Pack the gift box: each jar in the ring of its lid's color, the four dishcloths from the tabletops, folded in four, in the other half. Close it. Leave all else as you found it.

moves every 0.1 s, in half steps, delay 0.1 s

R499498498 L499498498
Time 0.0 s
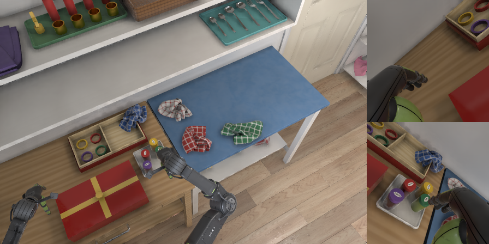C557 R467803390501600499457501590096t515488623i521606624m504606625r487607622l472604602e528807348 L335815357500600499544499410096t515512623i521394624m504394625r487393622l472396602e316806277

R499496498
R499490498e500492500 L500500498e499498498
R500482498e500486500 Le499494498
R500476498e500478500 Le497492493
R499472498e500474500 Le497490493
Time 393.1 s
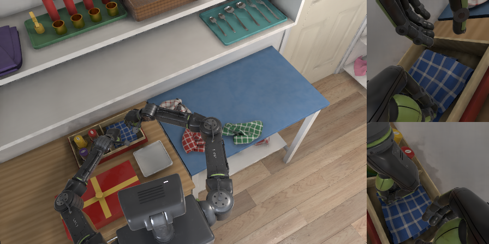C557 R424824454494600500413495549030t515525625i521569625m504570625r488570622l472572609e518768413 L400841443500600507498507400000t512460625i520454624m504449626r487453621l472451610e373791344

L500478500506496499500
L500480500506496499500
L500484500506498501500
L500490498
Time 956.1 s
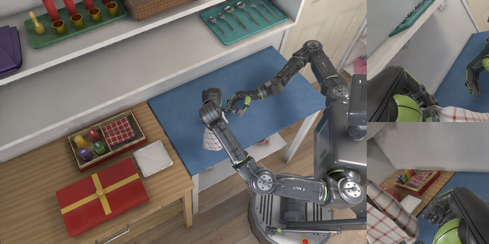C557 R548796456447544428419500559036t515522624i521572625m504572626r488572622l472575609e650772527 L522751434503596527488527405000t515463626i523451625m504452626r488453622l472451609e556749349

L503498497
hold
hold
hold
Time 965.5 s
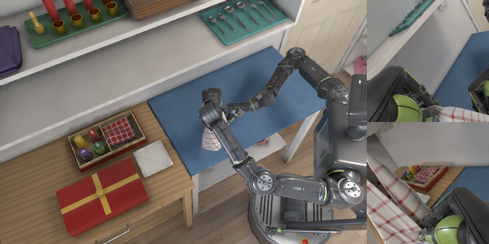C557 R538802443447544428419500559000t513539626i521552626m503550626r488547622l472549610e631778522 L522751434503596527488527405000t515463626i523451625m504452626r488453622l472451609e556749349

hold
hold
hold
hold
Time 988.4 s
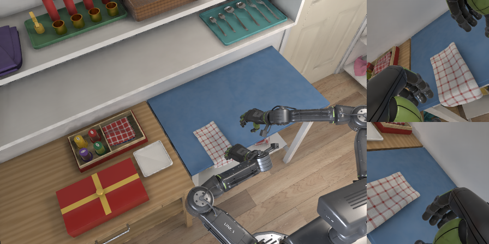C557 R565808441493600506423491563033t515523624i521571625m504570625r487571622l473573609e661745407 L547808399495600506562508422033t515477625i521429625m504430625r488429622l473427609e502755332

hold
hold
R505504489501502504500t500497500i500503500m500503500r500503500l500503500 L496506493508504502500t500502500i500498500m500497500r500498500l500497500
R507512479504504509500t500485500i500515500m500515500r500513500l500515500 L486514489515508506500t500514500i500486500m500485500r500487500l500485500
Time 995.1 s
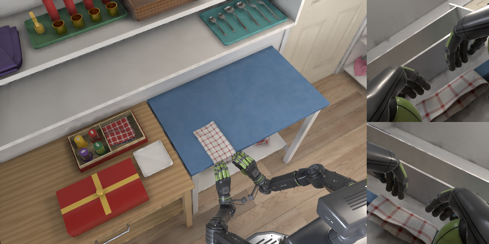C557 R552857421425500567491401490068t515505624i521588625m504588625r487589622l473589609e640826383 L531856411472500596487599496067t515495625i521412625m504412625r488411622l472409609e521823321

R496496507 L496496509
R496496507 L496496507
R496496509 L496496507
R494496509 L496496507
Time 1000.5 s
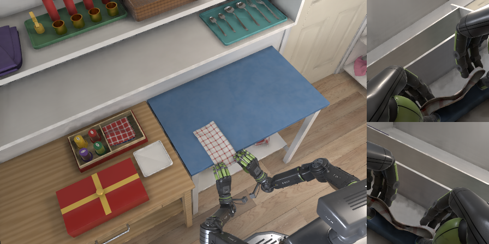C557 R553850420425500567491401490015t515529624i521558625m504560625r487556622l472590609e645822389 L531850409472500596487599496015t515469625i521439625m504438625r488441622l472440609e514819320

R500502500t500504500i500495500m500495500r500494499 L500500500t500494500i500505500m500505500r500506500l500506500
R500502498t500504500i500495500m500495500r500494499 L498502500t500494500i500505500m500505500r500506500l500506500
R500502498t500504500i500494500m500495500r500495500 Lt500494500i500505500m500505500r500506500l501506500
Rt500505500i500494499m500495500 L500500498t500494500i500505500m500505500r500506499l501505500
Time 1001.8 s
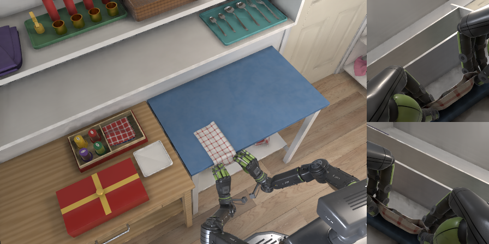C557 R553851421425500567491401490000t514537624i522550625m503549625r488547622l472590609e644822388 L531851409472500596487599496000t515462626i522448626m504448626r488453621l473451610e515819320

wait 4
R500482500498502500500 L498482500498504500500
R500464502495506497500 L498464501496508499500
R497446505493510496500 L495446503495510497500
R494436507491512494500 L495436503491512494500
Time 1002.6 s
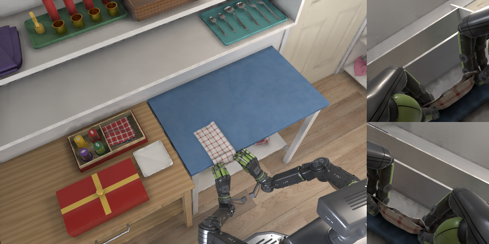C557 R553848421427502568490401492000t514537624i522550625m504549625r488547622l472590609e646821390 L530848410474502597487599495000t516462626i522448626m504448626r488453621l473451610e512817320

R494428509487508493500e529462533 L494428507487508493500e443436491
R496426509483504492500e531456536 L494426509483504492500e447434490
R495426511482500490500e532454532 L494426509481502492500e452436487
R495428511482500490500e531456528 L494426509479502491500e458440484
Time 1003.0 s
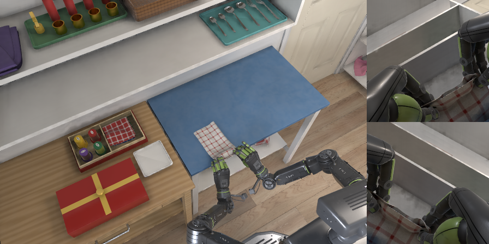C557 R552834423432513572484401502000t514537624i522550625m504549625r488547622l472590609e653813397 L529834411480513597492599486000t516462626i522448626m504448626r488453621l473451610e500804317

R496426509482500490500e525456524 L494428509480502489500e465442484
R494426509480498489500e521454523 L493426511482500490500e469444485
R496426509481498492500e518454521 L494426509481500492500e473444485
R496428507481500492500e514456520 L496428507481500492500e476444486
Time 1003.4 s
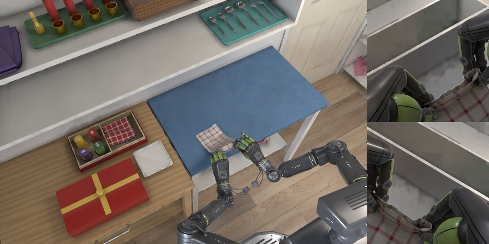C557 R550819426434529569476404517000t514537624i522550625m504549625r488547622l472590609e659803402 L528819414482528594500596471000t516462626i522448626m504448626r488453621l473451610e492791314

R497428505483500492500e510454519 L497426505483500492500e480444487
R497428503485500492500e507452516 L499426506485502492500e482446490
R499426504485500492500e505452515 L499428504485502492500e489446487
R500426502485500492500e503448515 L497428503485500492500e490444489
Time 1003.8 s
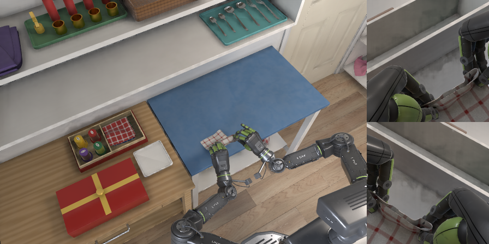C557 R549805427436541565470409529000t514537624i522550625m504549625r488547622l472590609e661793406 L527805415485541590506591459000t516462626i522448626m504448626r488453621l473451610e487779311

R500428502487500493500e501450513 L498428501485500494500e490444491
R500426500487500493500e501444513 L500424500485500494500e494440490
R502428499485500492500e501466506 L503426497485500492500e496440489
R503428495483500492500e500440508 L503428495485500492500e500438490
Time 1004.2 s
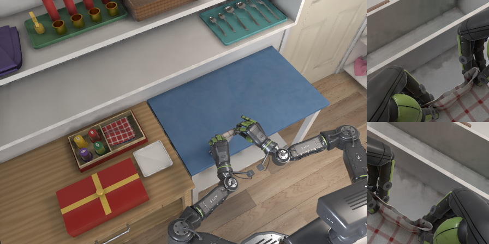C557 R549790428438551560465414538000t514538624i522550625m504549625r488547622l472590609e662782409 L526790416487552585511586449000t515462626i522448626m504448626r488453621l473451610e486767308

R506432491484500490500e500426508 L506430491485500492500e503438488
R509432488486500491500e501432504 L507432487485500492500e505438487
R509444486487500493500e502452500 L507442487487500495500e502466490
R507452489489500495500e500460500 L505452489489500495500e507458489
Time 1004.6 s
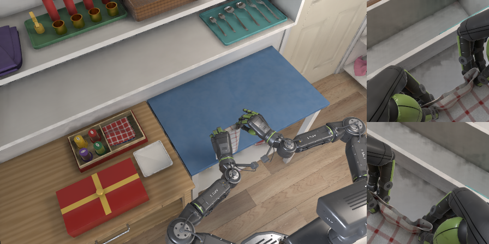C557 R550776426442562553460422548000t514538624i522550625m504549625r488547622l472590609e662769411 L528776414491561579516579440000t515462626i522448626m504448626r488453621l473451610e486754305

R504462493493500496500 L504466493491500496500e510454492
R503476495495500497500 L503474495e508468494
R503484495 L503484497498500500500e502490499
hold
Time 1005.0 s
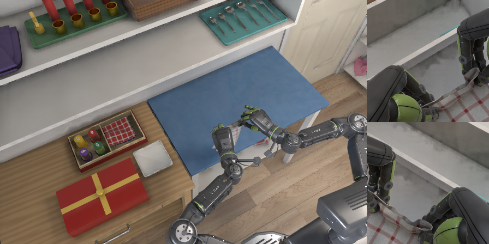C557 R551768425444567549458426552000t514538624i522550625m504549625r488547622l472590609e662762410 L529768413493566575518574436000t515462626i522448626m504448626r488453621l473451610e487746303

L500498498
hold
R502498499
B502502500
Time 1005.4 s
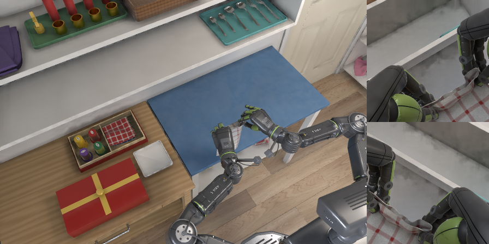C557 R551767424444567549458426553000t514538624i522550625m504549625r488547622l472590609e662762410 L529767413493567574518574435000t515462626i522448626m504448626r488453621l473451610e487746303

B507508500
B514518500
B522528500
B529535499
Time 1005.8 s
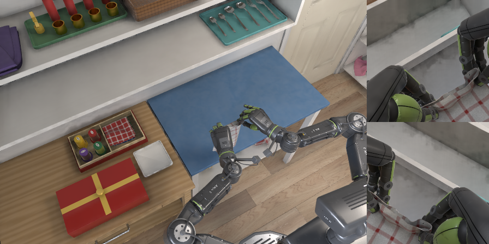C557 R548767425443566549458426553000t514538624i522550625m504549625r488547622l472590609e657762411 L526767413493566574518574435000t515462626i522448626m504448626r488453621l473451610e482746304

B534542499
B537547499
B540549500
L503496497500500500500 B541551500
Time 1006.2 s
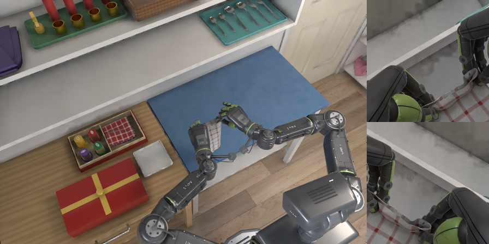C557 R525768429444567549458426553000t514538624i522550625m504549625r488547622l472590609e636762415 L502768418493567574518574435000t515462626i522448626m504448626r488453621l473451610e461746308

B540550500
B539548499
B535543499
L507496497 B530537499
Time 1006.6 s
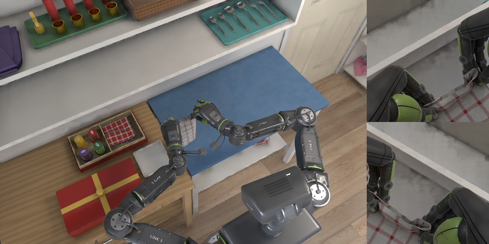C557 R498767434444567549458426553000t514538624i522550625m504549625r488547622l472590609e609762420 L475768423493567574518574435000t515462626i522448626m504448626r488453621l473451610e433746313

B524530500
B517521500
B509512500
B504506500
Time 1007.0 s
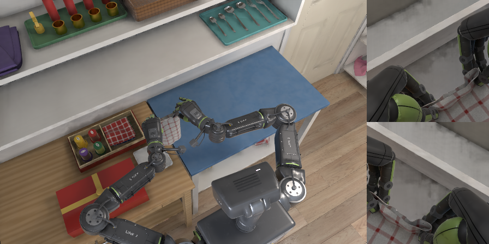C557 R480768438444567549458426553000t514538624i522550625m504549625r488547622l472590609e593762423 L458768426494567574518574435000t515462626i522448626m504448626r488453621l473451610e417746317

B504511500
B509524500
B514538500
B518548500
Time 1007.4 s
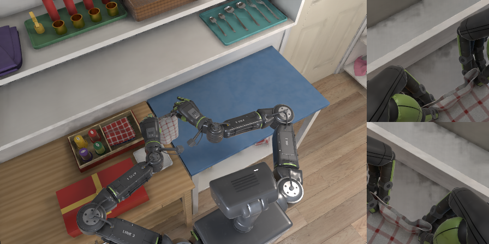C557 R478767437443566549459426553000t514538624i522550625m504549625r488547622l472590609e586762422 L456767426493567574517574435000t515462626i522448626m504448626r488453621l473451610e410746316

B520554500
B521555500
B520553500
B517546500
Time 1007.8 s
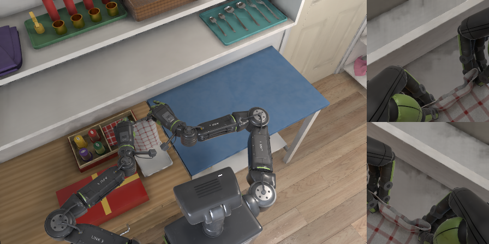C557 R450768434444567549458426553000t514538624i522550625m504549625r488547622l472590609e562762419 L428768422494567574519574435000t515462626i522448626m504448626r488453621l473451610e387746313

B513535500
B508523500
B503510500
hold
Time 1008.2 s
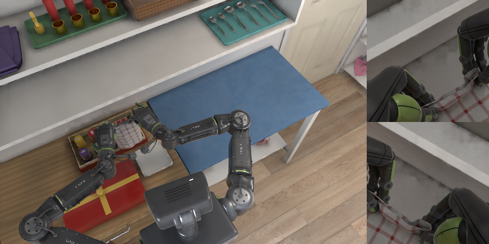C557 R434767431444567549458426553000t514538624i522550625m504549625r488547622l472590609e546762417 L411768420494567574518574435000t515462626i522448626m504448626r488453621l473451610e370746311

hold
hold
hold
hold
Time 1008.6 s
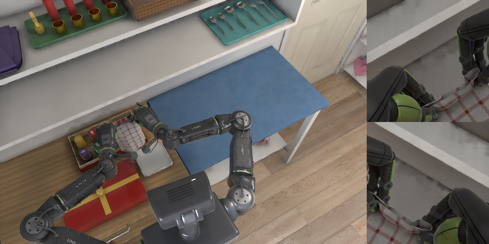C557 R436767431444567549458426553000t514538624i522550625m504549625r488547622l472590609e546762417 L413767420493567574518574435000t515462626i522448626m504448626r488453621l473451610e370746310

hold
hold
hold
hold
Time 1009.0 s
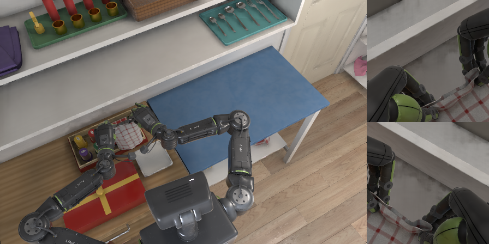C557 R434767431444567549458426553000t514538624i522550625m504549625r488547622l472590609e545762417 L412768420493567574518574435000t515462626i522448626m504448626r488453621l473451610e370746310

hold
hold
hold
hold
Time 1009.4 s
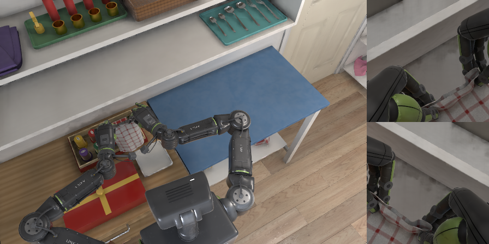C557 R434767431444567549458426553000t514538624i522550625m504549625r488547622l472590609e545762417 L412767420493567574518574435000t515462626i522448626m504448626r488453621l473451610e370746310

hold
hold
hold
hold
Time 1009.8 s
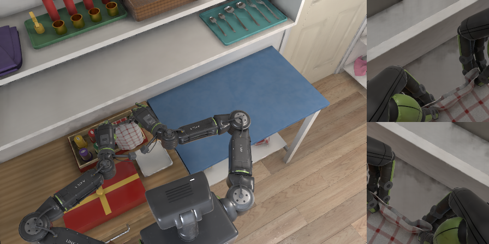C557 R434767431444567549458426553000t514538624i522550625m504549625r488547622l472590609e545762417 L412767420493567574518574435000t515462626i522448626m504448626r488453621l473451610e370746310

hold
hold
hold
hold
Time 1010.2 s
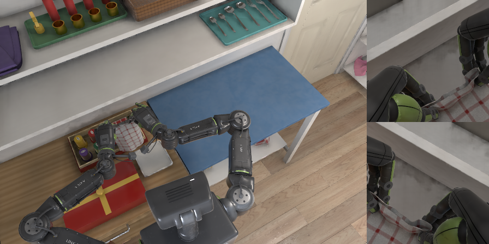C557 R434767431444567549458426553000t514538624i522550625m504549625r488547622l472590609e545762417 L412767420493567574518574435000t515462626i522448626m504448626r488453621l473451610e370746310

hold
hold
hold
hold
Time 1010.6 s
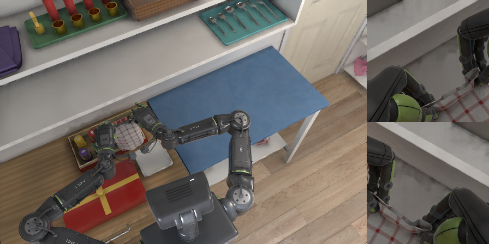C557 R434767431444567549458426553000t514538624i522550625m504549625r488547622l472590609e545762417 L412767420493567574518574435000t515462626i522448626m504448626r488453621l473451610e370746310

hold
hold
hold
hold
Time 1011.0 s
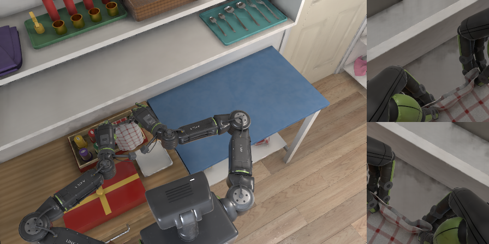C557 R434767431444567549458426553000t514538624i522550625m504549625r488547622l472590609e545762417 L412767420493567574518574435000t515462626i522448626m504448626r488453621l473451610e370746310

hold
hold
hold
hold
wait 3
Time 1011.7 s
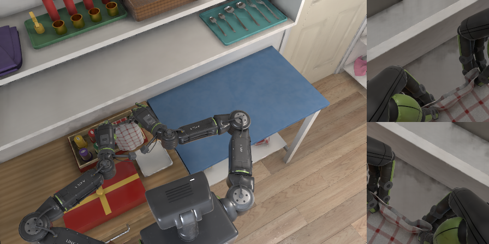C557 R434767431444567549458426553000t514538624i522550625m504549625r488547622l472590609e545762417 L412767420493567574518574435000t515462626i522448626m504448626r488453621l473451610e370746310

hold
hold
R494500507 L494500507
R487502513 L487502513
R481504518498500500500 L483502519498500500500
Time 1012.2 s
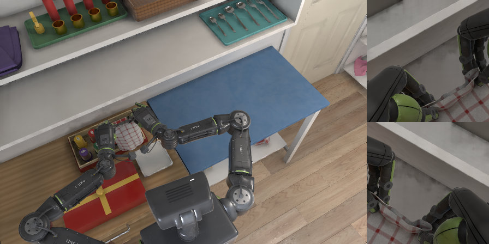C557 R434767432444567549458426553000t514538624i522550625m504549625r488547622l472590609e545762417 L411768420493567574518574435000t515462626i522448626m504448626r488453621l473451610e370746311

R481504520 L481502520498498500500
R481502520498498500500 L483502521
R483502519 L483502519
R483502519 L485502519498500500500
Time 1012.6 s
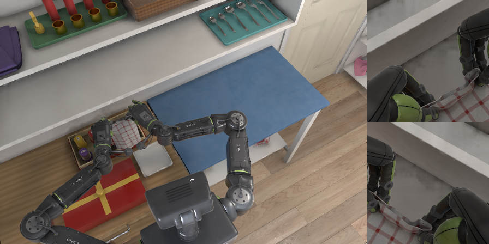C557 R430769436444568548458427554000t514538624i522550625m504549625r488547622l472590609e542763417 L408769424493568573519573434000t515462626i522448626m504448626r488453621l473451610e370747312

R483502519498500500500 L483504519e504498509
R483502519499502498500 L483504521498500500500e504496509
R483504519499502498500 L483502521497502497500
R483506519496502499500 L485504521
